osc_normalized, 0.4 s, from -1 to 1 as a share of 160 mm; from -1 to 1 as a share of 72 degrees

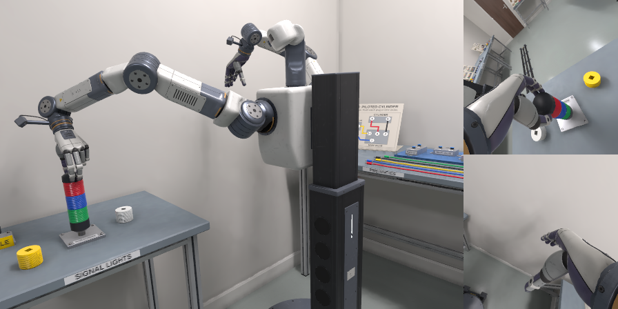R 431 -40 1260, 0 0 -100, 100 0 0, 96, tips 15 -12 123, 21 106 124, 4 106 125, -13 107 122, -28 104 102. L 331 702 1023, 0 0 -100, 100 8 0, 49, tips 16 -14 124, 24 -77 125, 6 -78 125, -10 -40 62, -21 -39 56. Base. Camera -720 919 1261, 77 -61 -21, -63 -77 -6

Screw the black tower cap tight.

[0.000, 0.000, 0.000, 0.000, 0.000, 0.000, -1.00, 0.000, 0.000, 0.000, 0.000, 0.000, 0.000, 0.000, 0.000, 0.000, 0.000, 0.000, 0.000, 0.000, 0.000, 0.000, 0.003, 0.007, 0.001, 0.006, 0.001, -0.615, 0.30, -0.002, -0.009, -0.001, -0.001, 0.006, -0.001, 0.000, 0.006, 0.001, 0.001, -0.002, -0.019, -0.005, -0.004, -0.014, 0.000, 0.000, 0.000]
